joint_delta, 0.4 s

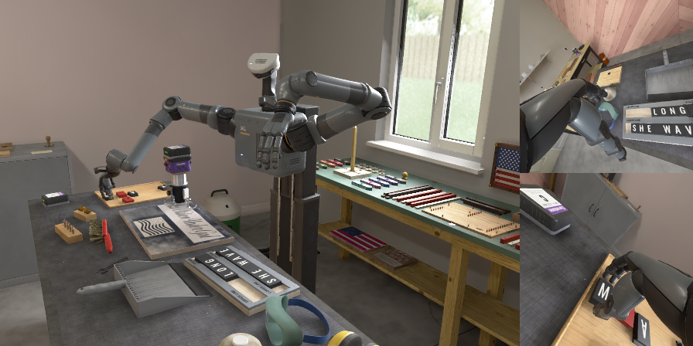R joints 74 90 -114 93 62 -65 129, 492 -621 25, 0 -2 -100, -8 -100 2, 54, tips 16 11 124, 27 82 124, 6 82 125, -13 40 66. L joints 69 133 -52 115 -77 70 -145, 427 413 374, 0 0 -100, -90 -43 -1, 96, tips 17 13 122, 29 -106 123, 6 -107 125, -18 -107 121. Torso joints 719. Base. Camera 1280 1308 674, -65 -72 -27, -74 67 1

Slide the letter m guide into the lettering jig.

R500500500500500500500487t500507500i500493500m500492500r500500500 B500500500
